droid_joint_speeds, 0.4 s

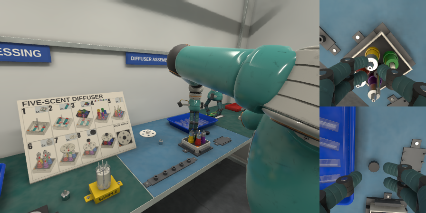R joints 86 70 -84 89 -83 77 28, 504 -321 131, 0 1 -100, -99 -13 0, 29, tips 0 -24 146, 12 22 147, -12 22 147. L joints 107 14 -98 65 -69 75 23, 461 -82 116, -5 4 -100, 71 -70 -7, 12, tips 0 15 146, 12 -14 147, -12 -15 147. Torso joints 485. Base. Camera 2 522 436, 74 -61 -28, -63 -78 5

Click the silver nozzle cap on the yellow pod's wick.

[0.00, 0.00, 0.00, 0.00, 0.00, 0.00, 0.00, 0.77, 0.000, 0.000, 0.000, 0.000, 0.000, 0.000, 0.000, 0.000, 0.000, -0.02, -0.01, -0.01, -0.01, -0.01, -0.02, 0.00, 0.98, 0.000, -0.004, 0.000, 0.000, 0.003, 0.000, 0.000, 0.008, 0.000, 0.000, 0.000, 0.000, 0.000]
